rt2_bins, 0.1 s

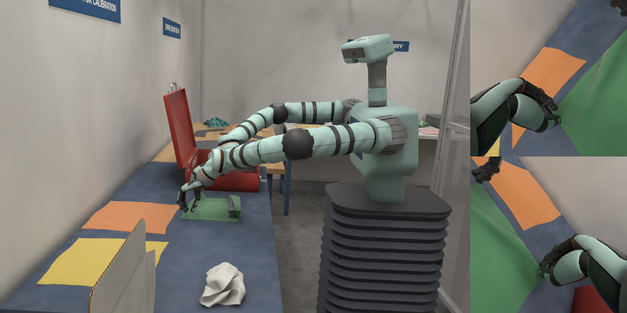R 660 -5 38, 4 1 -100, 99 16 4, 0, tips 13 37 102, 18 47 104, 4 45 104. L 668 191 33, 3 0 -100, -99 12 -3, 7, tips 13 -30 104, 18 -49 105, 3 -50 105. Base. Camera 457 1514 528, 5 -97 -23, -100 -6 4

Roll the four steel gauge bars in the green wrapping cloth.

0 128 128 128 128 128 128 255 128 128 128 128 128 128 128 128 128 130 128 127 128 128 128 209 128 126 128 128 130 128 128 130 128 128 128 128
